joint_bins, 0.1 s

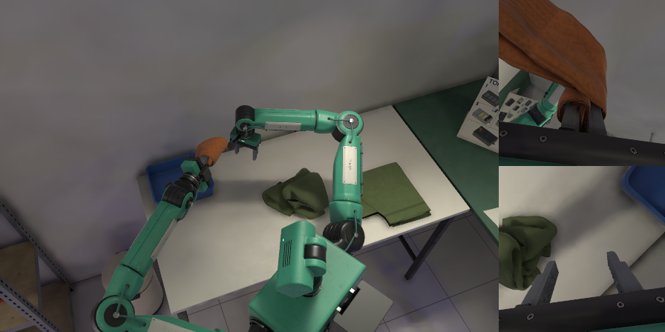R joints 123 55 -110 98 -71 95 -65, 578 -340 243, 0 0 -100, 96 27 0, 66. L joints 122 29 -95 105 -60 11 -67, 542 -124 476, 25 -96 -14, 41 -3 91, 7. Torso joints 529. Base. Camera -149 489 1650, 39 -45 -80, -77 -64 -1

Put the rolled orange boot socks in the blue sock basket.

128 128 128 128 128 128 128 153 128 128 128 128 128 128 128 0 128 128 128 128
